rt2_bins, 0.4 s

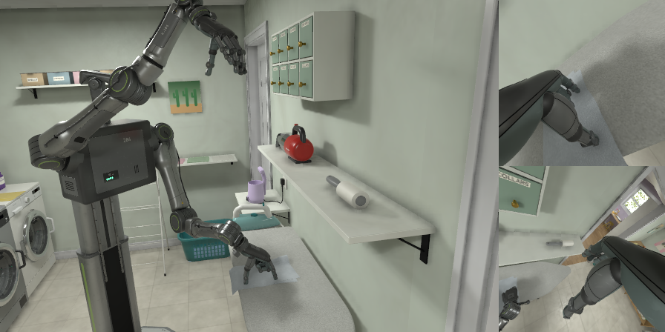R 708 42 1733, 0 0 -100, 100 0 0, 114, tips 18 -13 147, 25 124 148, 5 125 149, -15 125 145, -33 123 122. L 687 212 896, -1 0 -100, -70 -71 0, 73, tips 18 4 148, 18 -122 148, 7 -52 88, -12 -48 78, -26 -47 71. Camera 1395 -790 1710, -57 78 -26, 81 58 -5

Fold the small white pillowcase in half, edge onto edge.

0 128 128 128 128 128 128 0 128 128 128 128 128 128 128 128 128 128 128 128 128 128 128 128 128 128 128 128 128 95 129 128 128 128 134 130 128 128 128 128 128 128 128 128 128
